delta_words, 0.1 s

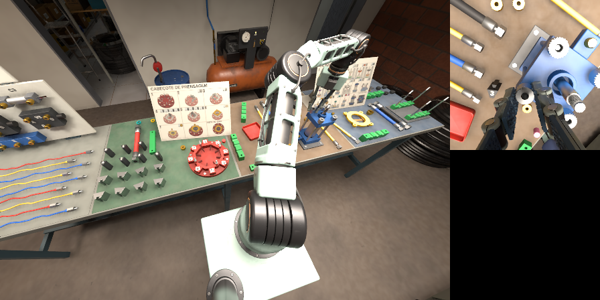R 449 493 610, 0 100 0, 90 0 -44, 23. Base. Camera 704, 0 82 58, 100 0 0

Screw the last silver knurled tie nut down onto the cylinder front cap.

R right 1 down 1 ccw 25 open 15
